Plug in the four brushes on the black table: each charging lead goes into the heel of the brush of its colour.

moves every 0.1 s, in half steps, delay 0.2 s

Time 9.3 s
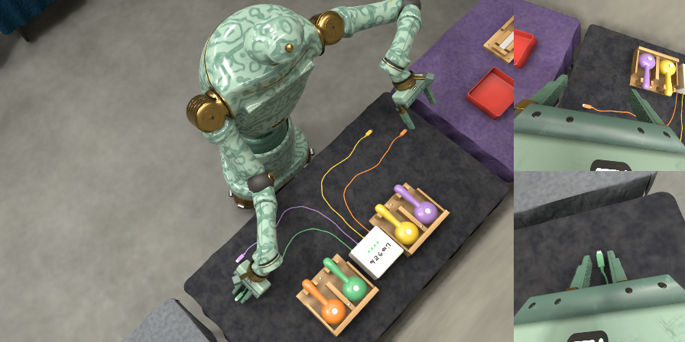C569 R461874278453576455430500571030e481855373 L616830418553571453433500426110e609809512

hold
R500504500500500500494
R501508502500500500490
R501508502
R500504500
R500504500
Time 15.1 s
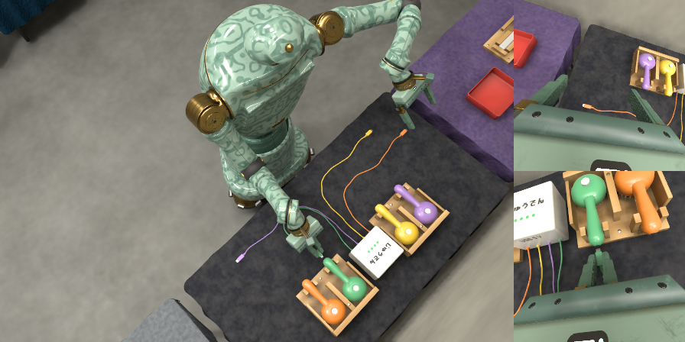C569 R528866310545576453428500430012e473867389 L617830418553571453433500426110e609809512

R501500497
R507498491
R512498488
R512498488
R510498489
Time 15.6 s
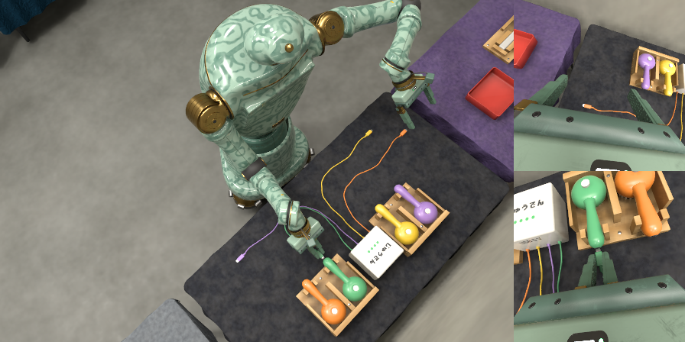C569 R529866309545576453428500430012e474866389 L616830418553571453433500426110e609809512

R512498488
R512498486
R511498487
R512500486
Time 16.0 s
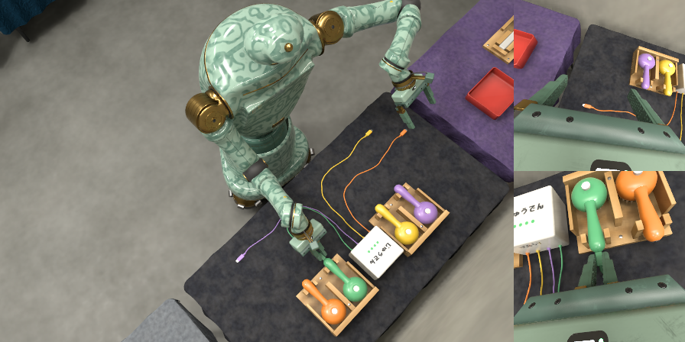C569 R530866308545577454428500430012e475865387 L616830419553570453433500426110e609809512

hold
hold
R507502491
R500502500
R498502504
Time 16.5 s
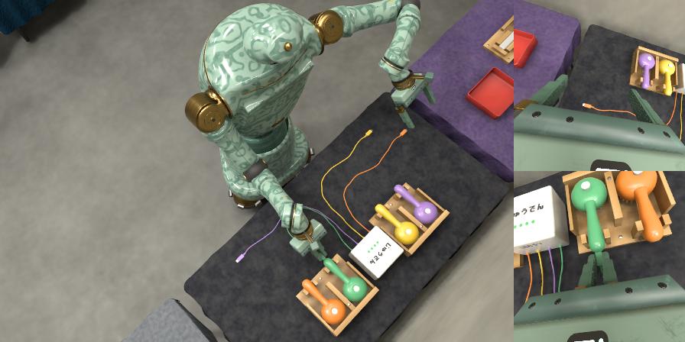C569 R530866308545577454428500430012e476864386 L616830419553570453433500426110e609809512

R494500506
hold
hold
hold
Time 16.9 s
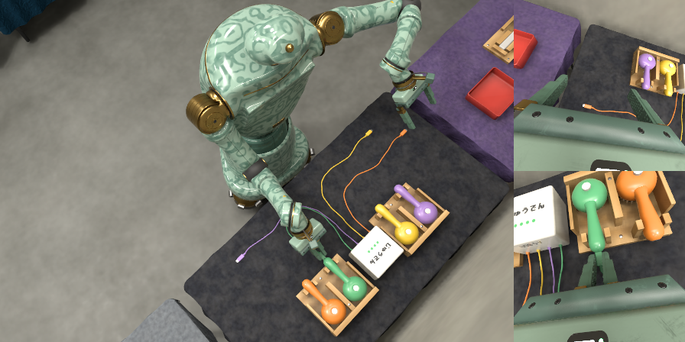C569 R530866308546576453428500430012e475865388 L617830418553571453433500425110e609809512

hold
R499498503500500500516
hold
hold
hold
